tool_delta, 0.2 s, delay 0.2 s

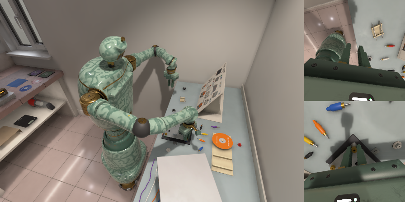R 172 820 632, 0 100 0, -76 0 -65, 14. L 115 724 1084, 1 100 0, 73 -1 -68, 21. Base. Camera 857, -3 63 78, 100 5 0

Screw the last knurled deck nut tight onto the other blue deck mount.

R500500500500500500515 L500500500 B500500500
